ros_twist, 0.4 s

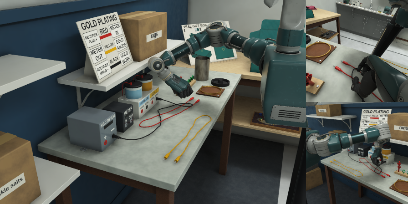R 445 -341 52, -7 -41 -91, -98 20 -1, 8, tips 17 30 106, 18 63 108, 7 43 74, -10 40 66, -21 39 60. Base. Camera 202 1002 614, 26 -88 -40, -96 -28 -1

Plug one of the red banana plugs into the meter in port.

twist: {linear: {x: -0.044, y: -0.112, z: -0.031}, angular: {x: -0.02, y: 0.03, z: -0.30}}
gripper: {position: 0.008}
thumb: {thumb_x: 0.000, thumb_y: 0.000, thumb_z: 0.000}
index: {index_x: 0.000, index_y: 0.000, index_z: 0.000}
middle: {middle_x: 0.000, middle_y: 0.000, middle_z: 0.000}
ring: {ring_x: 0.000, ring_y: 0.000, ring_z: 0.000}
little: {little_x: 0.000, little_y: 0.000, little_z: 0.000}
cmd_vel: {linear: {x: 0.000, y: 0.000}, angular: {z: 0.000}}
